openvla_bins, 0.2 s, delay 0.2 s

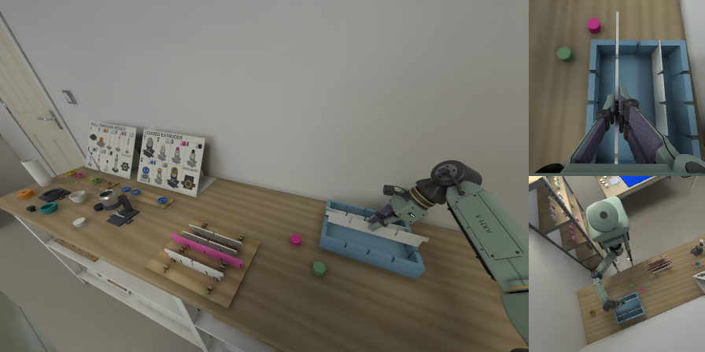R 365 164 587, -43 66 62, 39 -49 78, 3. Base. Camera 1369, 0 -85 -53

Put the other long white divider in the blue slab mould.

128 129 129 128 128 128 0 128 128 128
